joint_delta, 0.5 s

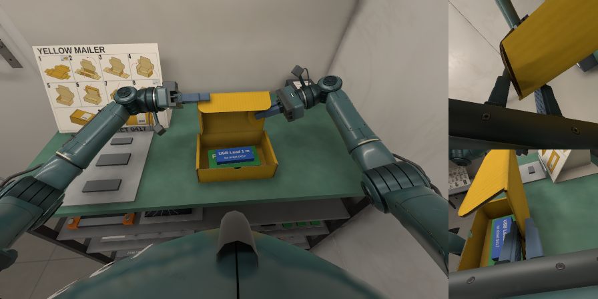R joints 56 17 -28 53 103 -92 -79, 573 -79 921, -13 93 -34, 99 14 -1, 8. L joints 45 34 -37 80 131 -59 143, 552 77 985, 13 -99 0, 79 11 -61, 32. Torso joints 331. Base. Head 3 47. Camera 108 4 1258, 68 3 -74, 5 -100 0

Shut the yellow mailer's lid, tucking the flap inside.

R480510507539497514486501 L474508515531490503446499 B500500500
